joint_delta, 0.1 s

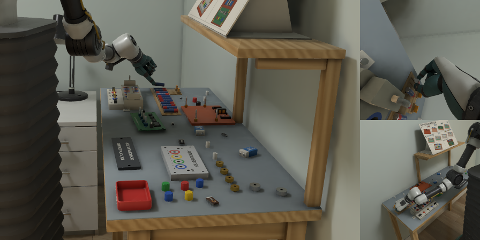R joints 25 4 54 -30 -36 -11, 595 -363 35, 13 -63 -77, 97 24 -4, 1, tips 15 35 124, 16 58 125, 7 44 69, -10 40 61, -20 39 55. Torso joints 448. Base. Camera -1236 -644 474, 95 9 -31, 10 -99 4

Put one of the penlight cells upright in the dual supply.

R497514638666321497499t501512496i502489496m500500498r500500498l500500499 B500500500
